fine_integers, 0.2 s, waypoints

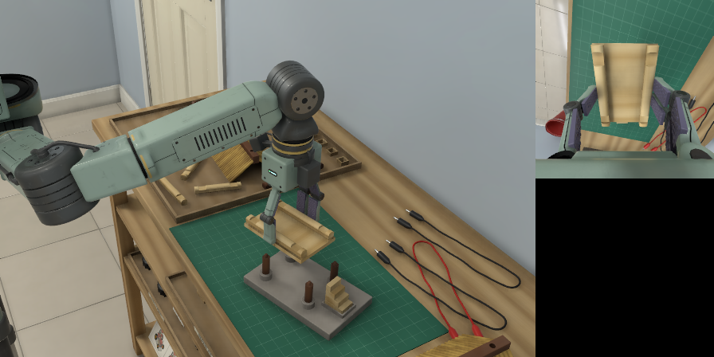R 591 -416 119, 0 1 -100, 96 29 0, 79. Base. Camera 159 -1139 779, 39 73 -56, 88 -47 1
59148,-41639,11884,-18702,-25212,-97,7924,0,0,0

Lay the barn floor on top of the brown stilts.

59377,-44736,11084,-18392,-25485,27,6638,-50,3,-2
